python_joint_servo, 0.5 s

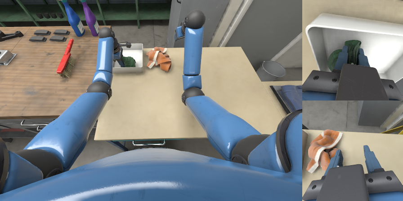R joints 0 44 93 -2 -95 -12, 752 -223 994, 67 -4 -74, 13 -98 17, 54. L joints -3 52 55 9 -100 91, 729 151 832, 12 -17 -98, 99 -6 13, 26. Torso joints 521. Base. Camera 96 -4 1429, 48 -3 -88, -6 -100 0
right.servo_j([-0.004, 0.774, 1.622, -0.043, -1.662, -0.217])
right.gripper.move(0.054)
left.servo_j([-0.044, 0.909, 0.966, 0.165, -1.743, 1.581])
left.gripper.move(0.026)
torso.move(0.521)
base.move(0.000, 0.000, 0.000)

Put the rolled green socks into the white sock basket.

left.servo_j([-0.044, 0.934, 0.915, 0.165, -1.747, 1.580])
left.gripper.move(0.028)
